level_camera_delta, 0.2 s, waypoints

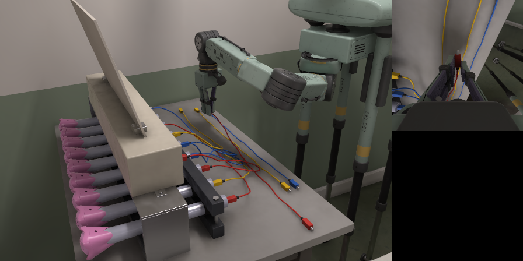R 28 520 1209, 0 100 0, 81 0 59, 12. Base. Camera 600, -2 45 89, 100 4 0

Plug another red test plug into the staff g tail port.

R493478494500481500488 B499500500
